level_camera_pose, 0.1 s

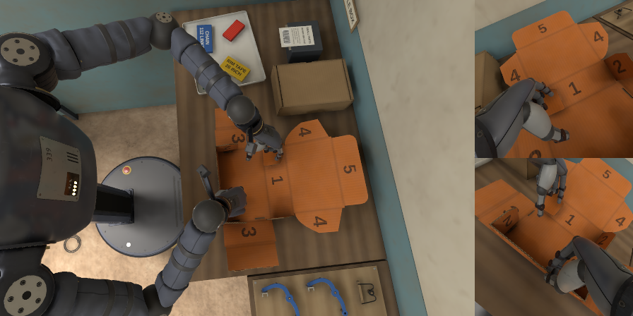R -37 841 84, -34 93 12, 91 30 29, 0, tips 17 29 123, 21 42 122, 6 41 122, -10 43 56, -22 42 51. L 85 842 201, -15 92 -35, -98 -18 -4, 53, tips 15 0 125, 15 -93 125, 6 -43 75, -10 -40 66, -21 -40 60. Base. Camera 902, 0 97 23, 100 0 0
R491710271466593512591530529000t500500500i500500500m500500500r500500500l500500500 L521711300485592465402482496053t500500500i500500500m500500500r500500500l500500500 B500500500

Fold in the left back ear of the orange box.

R490712271465593512591530529000t501528489i498493496m499494496l501499501 L522713299487593465401484495053i500499500
